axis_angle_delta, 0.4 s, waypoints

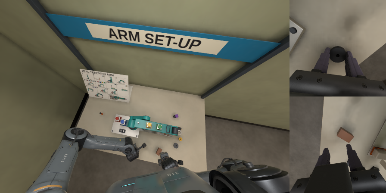R 31 -110 874, 0 0 -100, 100 0 0, 45. L 113 90 774, 0 0 -100, -99 -14 0, 40. Base. Camera 215 -11 1703, 36 -7 -93, -19 -98 0

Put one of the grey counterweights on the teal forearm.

right position: 0.0 0.0 0.0
left position: 2.8 -1.2 13.3; rotation: -0.05 -0.02 -1.00 7.2; gripper: 2.9
base: 0.0 0.0 0.0
